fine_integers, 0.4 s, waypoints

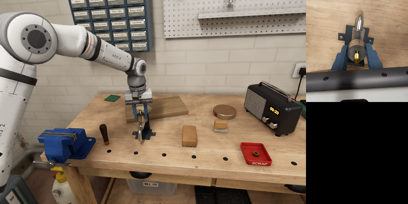R 503 -360 117, 0 0 -100, 0 100 0, 33. Camera -171 -385 550, 88 -4 -48, -8 -99 -6
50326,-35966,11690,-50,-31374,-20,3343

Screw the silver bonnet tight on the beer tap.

50309,-35930,11731,-15206,-27459,-42,2244
